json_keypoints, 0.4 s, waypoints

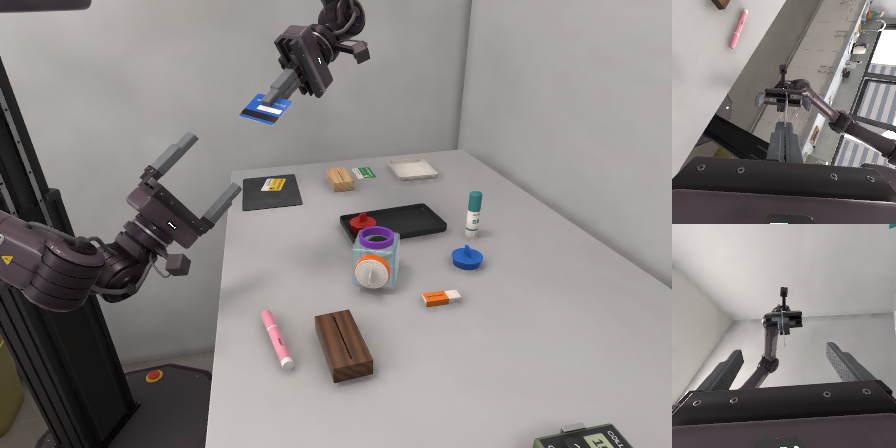R 376 -10 225, 45 72 53, 20 50 -84, 110. L 440 97 306, -39 -75 -54, -20 -50 84, 0. Base. Camera 735 -566 446, -25 85 -46, 96 26 -4
{"right": {"points": [322.2, -96.1, 161.5, 363.0, -42.5, 280.2, 389.2, 22.5, 170.7]}, "left": {"points": [487.4, 186.1, 370.1, 438.1, 91.6, 314.1, 442.0, 101.6, 297.3]}, "base": [0.0, 0.0, 0.000]}

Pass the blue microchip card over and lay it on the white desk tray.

{"right": {"points": [322.0, -96.7, 161.4, 362.7, -43.2, 280.2, 388.9, 21.9, 170.8]}, "left": {"points": [487.0, 185.3, 370.6, 437.9, 90.7, 314.5, 441.9, 101.0, 297.3]}, "base": [18.5, 70.1, -0.162]}
